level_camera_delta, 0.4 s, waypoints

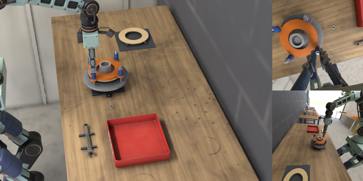R -185 1086 1498, 0 100 0, 16 0 -99, 13. Base. Camera 1231, 0 63 78, 100 1 0

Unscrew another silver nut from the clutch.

R500499501501391499495 B500500500
